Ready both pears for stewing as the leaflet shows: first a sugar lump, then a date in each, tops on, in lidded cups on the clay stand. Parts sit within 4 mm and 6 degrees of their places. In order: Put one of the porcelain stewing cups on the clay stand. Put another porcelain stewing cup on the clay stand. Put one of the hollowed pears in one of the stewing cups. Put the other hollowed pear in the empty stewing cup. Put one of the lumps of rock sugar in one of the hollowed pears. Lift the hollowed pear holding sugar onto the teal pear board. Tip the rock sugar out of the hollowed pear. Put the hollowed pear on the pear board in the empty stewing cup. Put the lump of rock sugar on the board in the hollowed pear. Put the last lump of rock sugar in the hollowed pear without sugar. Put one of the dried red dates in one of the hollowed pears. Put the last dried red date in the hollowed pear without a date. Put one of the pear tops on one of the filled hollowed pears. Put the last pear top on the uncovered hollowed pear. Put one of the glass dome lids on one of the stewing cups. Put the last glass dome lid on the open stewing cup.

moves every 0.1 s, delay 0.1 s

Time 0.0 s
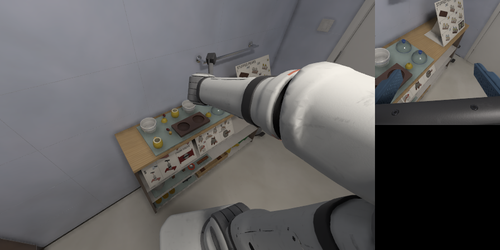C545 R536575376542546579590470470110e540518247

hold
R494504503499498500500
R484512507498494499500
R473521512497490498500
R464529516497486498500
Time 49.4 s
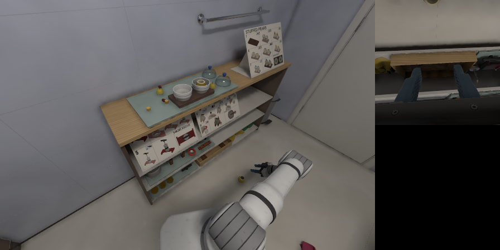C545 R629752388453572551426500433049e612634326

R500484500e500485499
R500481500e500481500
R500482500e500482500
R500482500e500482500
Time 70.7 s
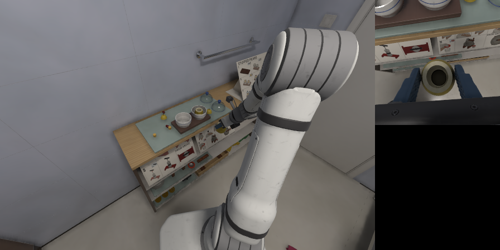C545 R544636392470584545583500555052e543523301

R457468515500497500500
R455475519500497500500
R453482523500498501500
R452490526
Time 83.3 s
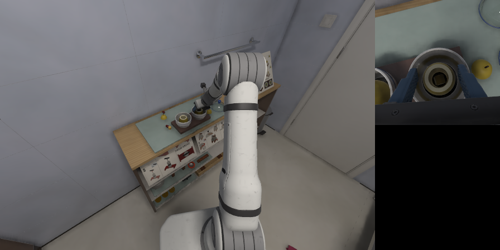C545 R522648436475581553590500544060e535542334

R501509499
R501504499
R500501500
R500500500
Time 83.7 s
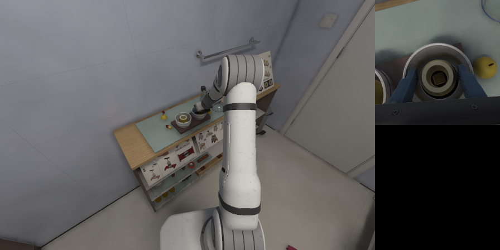C545 R522651436474581553590500544060e535543335

R500500500500500500490
hold
R500499500
hold
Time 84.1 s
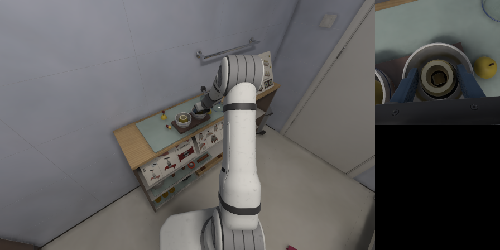C545 R522651436474581553590500544055e535543335

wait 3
R500499500500500500497
hold
hold
R500500499
hold
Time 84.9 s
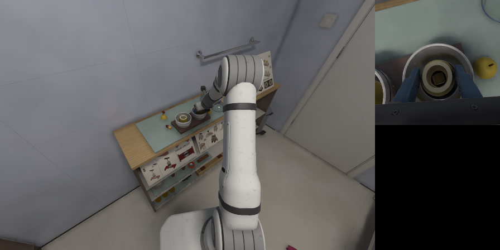C545 R522651436474581553590500544052e535543335

hold
R500489500
R500476500501501500500
R500461501505503501500
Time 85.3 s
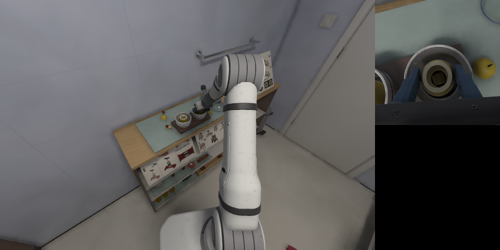C545 R522646436474581553590500543052e535541333

R498452501509507503500
R492448497511509504500
R486451492510510504500
R476461486508509504500
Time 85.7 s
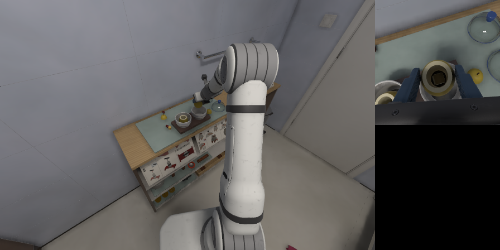C545 R519625435478571567595499532052e532531320

R467473480505509504500
R461488475501509504500
R458500473499508504500
R459510473498508503500
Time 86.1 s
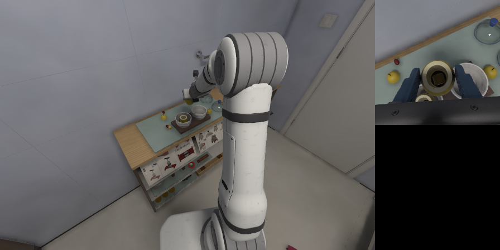C545 R502619425483567572598504519052e525525309

R459515473497509502500
R460519473497509502500
R461521473497508501500
R462522474496507500500
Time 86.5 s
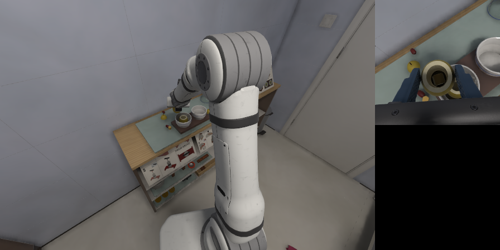C545 R485627413491570571600507506052e517526307

R462522474495507500500
R462525475494506499500
R464528477494505497500
R467532481493505496500
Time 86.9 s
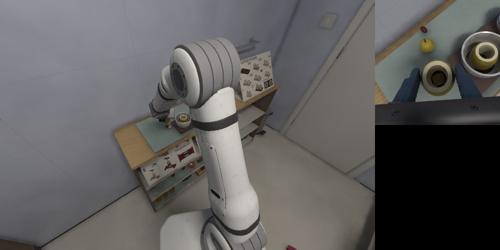C545 R471636404498575567600506496052e509528308

R471534485492505497500
R480530493494503498500
R490523499497502498500
R497515500498501499500
